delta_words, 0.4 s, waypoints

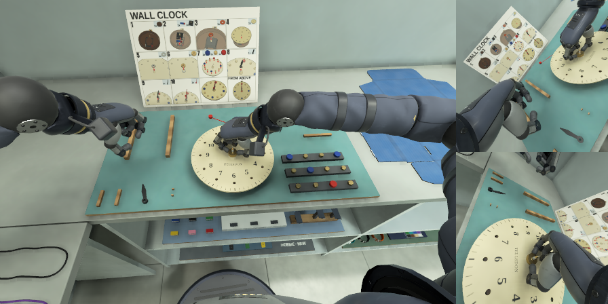R 13 471 345, 0 100 0, -90 0 44, 10, tips 12 29 107, 18 63 108, 7 45 63, -10 42 57, -22 42 51. L -220 378 305, 0 100 0, -36 0 -93, 11, tips 17 -29 107, 18 -65 108, 7 -44 74, -10 -41 66, -21 -39 60. Camera 518, 0 80 60, 100 0 0

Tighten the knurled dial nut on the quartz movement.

R left 1 away 1 ccw 23 open 4t501497500i500503500m500500502r500499501l501499501 L right 0 close 1t501500500i500500500m500500500r500500500l500500500
